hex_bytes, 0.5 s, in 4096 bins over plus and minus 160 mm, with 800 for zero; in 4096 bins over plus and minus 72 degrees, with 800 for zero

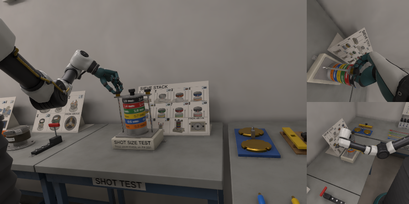R -197 93 984, 45 84 -32, 58 0 81, 21, tips 14 30 124, 25 64 125, 7 68 125, -10 42 56, -22 42 51. Base. Camera 367, -2 17 99, 99 11 0

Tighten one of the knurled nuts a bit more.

7E97F48128807FE8CDEE67BC801802800800800800800800800800800800800800800800800
